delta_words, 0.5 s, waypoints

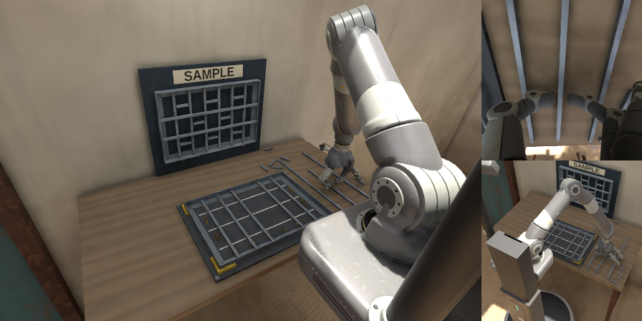R 415 656 879, 5 100 2, 88 -5 48, 18, tips 0 -22 158, 30 125 157, 0 19 160, -30 123 158. Base. Camera 680, 2 53 85, 100 -3 0

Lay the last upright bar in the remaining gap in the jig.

R down 24 tipaway 0t500500500i500500500m500500500r500502498 B500500500
